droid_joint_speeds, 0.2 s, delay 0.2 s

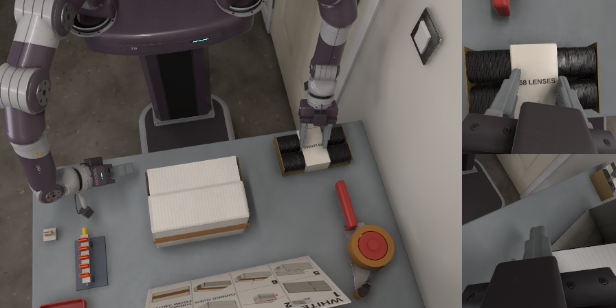R joints 21 67 24 73 -140 -67 -42, 376 -168 69, -31 76 -57, 36 65 67, 0. L joints 40 27 63 88 -54 -29 3, 383 343 66, 49 -10 -86, -20 -98 0, 51. Torso joints 797. Base. Camera 895 4 1205, -41 9 -91, 18 98 1

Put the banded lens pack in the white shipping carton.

[0.00, 0.00, 0.00, 0.00, 0.00, 0.00, 0.00, 1.00, -0.39, -0.35, 0.44, 0.20, 0.66, -0.23, -0.33, 0.45, 0.000, 0.000, 0.000, 0.00]
